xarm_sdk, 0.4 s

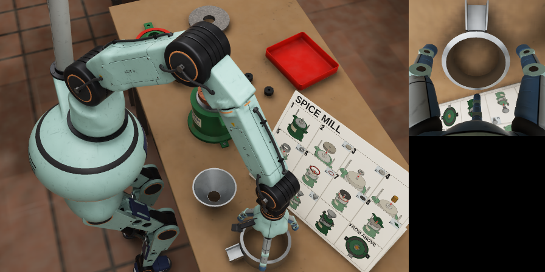R 276 -439 58, 0 0 -100, 50 86 0, 142, tips 0 -83 146, 72 42 146, -72 42 146. Base. Camera -63 -894 1275, 20 54 -82, 94 -34 0
arm.set_servo_cartesian([276.3, -439.3, 58.4, -180.0, 0.2, 149.8])
arm.set_gripper_position(850)
arm.move_thumb(0.0, -83.4, 145.9)
arm.move_index(71.8, 41.5, 145.9)
arm.move_middle(-71.6, 41.8, 146.2)
base.move(0.0, 0.0, 0.0)

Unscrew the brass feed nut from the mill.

arm.set_servo_cartesian([276.2, -439.2, 69.4, -180.0, 0.0, 149.8])
arm.move_thumb(0.0, -83.3, 146.0)
arm.move_index(72.2, 42.0, 146.7)
arm.move_middle(-72.1, 41.6, 146.0)
base.move(-0.1, 0.1, 0.0)
